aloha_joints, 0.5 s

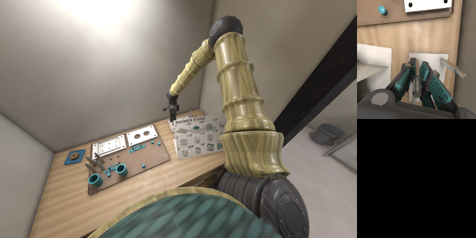R joints 126 33 7 96 -44 -35 -44, 739 -439 141, -1 2 -100, 85 -52 -2, 15. Torso joints 775. Base. Head -36 43. Camera 118 -50 828, 59 -42 -68, -58 -81 0
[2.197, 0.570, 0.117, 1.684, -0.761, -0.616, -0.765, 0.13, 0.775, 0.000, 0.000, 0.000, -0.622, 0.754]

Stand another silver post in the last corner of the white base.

[2.160, 0.565, 0.117, 1.671, -0.765, -0.585, -0.763, 0.00, 0.775, 0.000, 0.000, 0.000, -0.620, 0.753]
